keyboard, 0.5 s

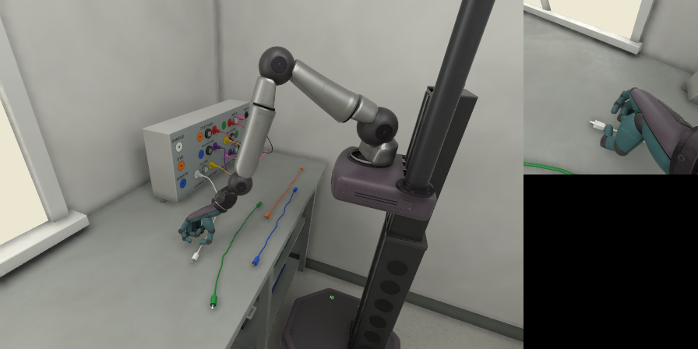R -182 574 637, -9 90 -43, -98 0 20, 13, tips 18 27 106, 17 67 108, 6 43 74, -10 40 66, -21 39 59. Base. Camera 1455, 2 45 89, 100 -4 0

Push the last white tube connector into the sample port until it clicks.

> d2 f21 s7 q1
